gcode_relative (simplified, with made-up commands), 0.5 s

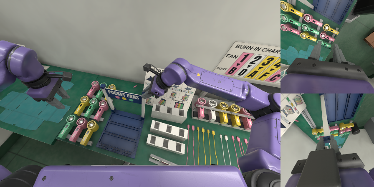R 434 -25 323, 14 52 -84, -97 26 0, 22. L 360 329 373, 0 0 -100, -100 0 0, 40. Base. Head 0 54. Camera 124 0 760, 58 0 -81, 0 -100 0

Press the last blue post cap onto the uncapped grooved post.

T1 G91 G1 X0.0 Y0.2 Z-1.6 A0.0 B0.0 C0.0 S11.6
